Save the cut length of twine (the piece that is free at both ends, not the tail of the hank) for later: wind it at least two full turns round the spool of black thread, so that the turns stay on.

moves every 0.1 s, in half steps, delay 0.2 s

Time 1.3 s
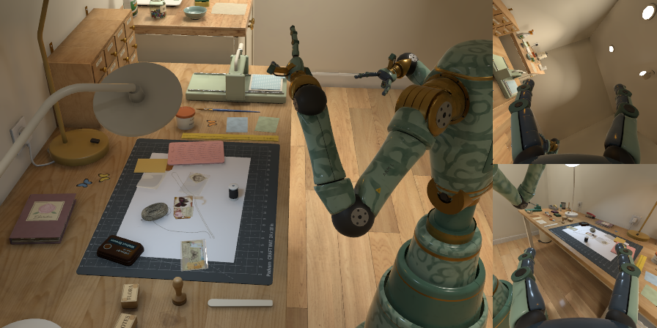C534 R588676605426507433433482572083t500451596i500549597e665700600 L522622542474466590529408473083t500550596i500451597e556685471

L470500480594576372500e517524513
L456518476597578369500e519524514
L440544475599576367500e519524514
L434570479603570369500e521524514
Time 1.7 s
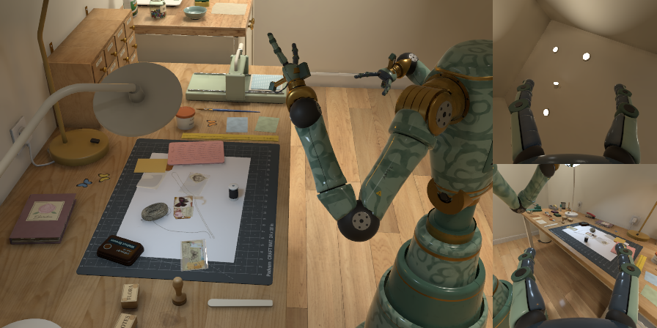C534 R588676605426507433433482572083t500451596i500549597e665700600 L520619540471433568432464436083t500550596i500451597e560690473

L435596487606560371500e521522514
L442618497604548375500e519520514
L456636506602536379500e519520514
L477646512596522382500e519518514
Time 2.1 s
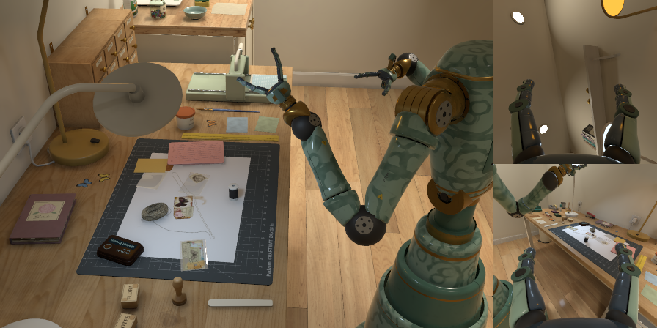C534 R588676605426507433433482572083t500451596i500549597e665700600 L505634535431439540433574496083t500550596i500451597e565695476

L497650516587510388500e519516512
L518646521578500395500e519514512
L534636521566492404500e517514511
L546620518553486415500e515512511
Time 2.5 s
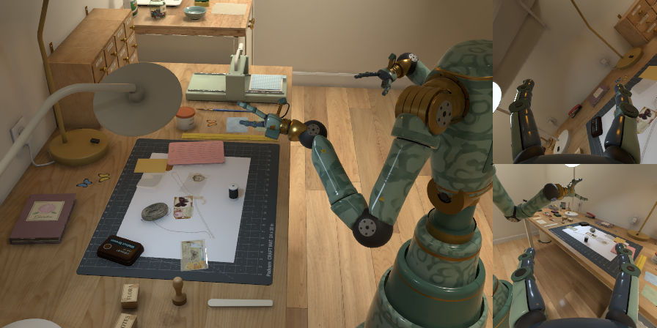C534 R588676605426507433433482572083t500451596i500549597e665700600 L498666538404491528512576564083t500550596i500451597e569699479

L551604516542484424500e513510509
L553584514531484435500e511508509
L549566510522484448500e509506507
L539548507515486461500e504504506
